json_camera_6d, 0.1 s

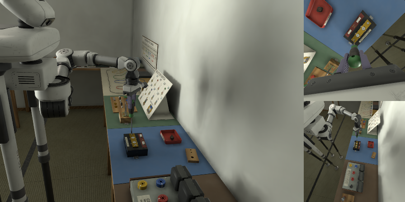R -109 22 1226, -5 93 36, -40 31 -86, 31. Base. Camera 709, 7 -93 -37
{"arm": {"position": [-0.109, 0.022, 1.226], "rotation": [0.914, 0.187, -0.360, -0.402, 0.310, -0.861], "gripper": 0.031}, "base": [0.000, 0.000, 0.000]}

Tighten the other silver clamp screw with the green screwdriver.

{"arm": {"position": [-0.110, 0.023, 1.225], "rotation": [0.996, 0.023, 0.088, 0.074, 0.360, -0.930], "gripper": 0.022}, "base": [0.000, 0.000, 0.000]}
